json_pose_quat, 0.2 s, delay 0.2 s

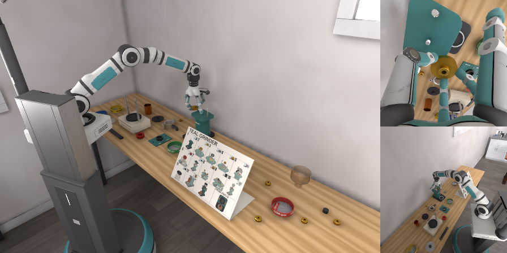R 604 -412 223, 0 1 -100, -48 88 1, 46, tips 0 -30 146, 100 -33 140, 19 26 146, -18 26 146, -100 -33 140. Base. Camera -813 -1011 983, 79 35 -51, 39 -92 -4
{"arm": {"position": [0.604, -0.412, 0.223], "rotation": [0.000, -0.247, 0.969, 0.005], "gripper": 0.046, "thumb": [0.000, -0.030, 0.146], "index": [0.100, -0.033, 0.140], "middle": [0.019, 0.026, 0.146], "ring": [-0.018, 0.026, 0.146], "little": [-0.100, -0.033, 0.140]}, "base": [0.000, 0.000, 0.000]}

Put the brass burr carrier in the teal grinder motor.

{"arm": {"position": [0.629, -0.457, 0.218], "rotation": [0.000, -0.307, 0.952, 0.000], "gripper": 0.031, "thumb": [0.000, -0.016, 0.139], "middle": [0.012, 0.015, 0.141], "ring": [-0.010, 0.014, 0.141]}}
